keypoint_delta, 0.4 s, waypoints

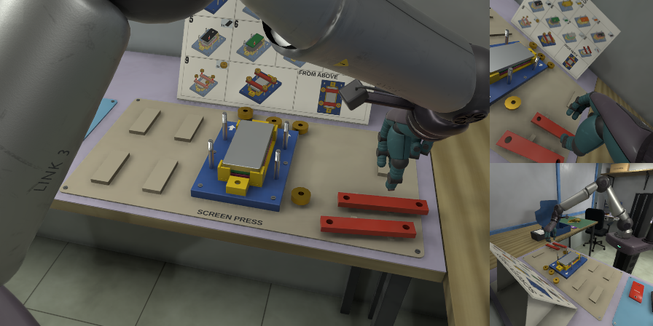R 221 424 520, -1 100 0, 14 0 99, 36, tips 15 22 124, 24 72 125, 6 72 125, -10 40 66, -22 39 60. Camera 503, 1 62 78, 100 -2 0

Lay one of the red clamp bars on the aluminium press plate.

R500557499502500495501500504t500500500i500500500m500500500r500500500l500500500
